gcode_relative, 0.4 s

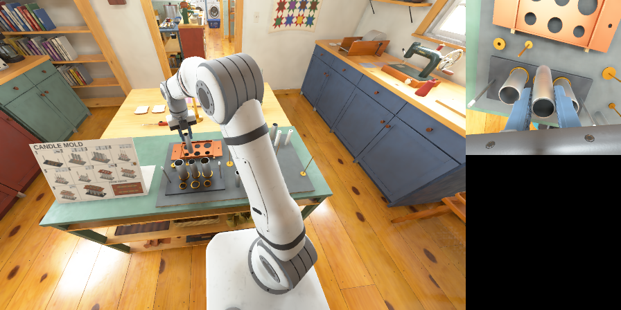R 564 287 244, 0 0 -100, 31 -95 0, 26. Base. Head -7 49. Camera 2 140 739, 65 -8 -75, -12 -99 0

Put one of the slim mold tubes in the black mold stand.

G91 G1 X-73.6 Y33.2 Z33.6 A0.1 B-0.3 C9.5 S15.7
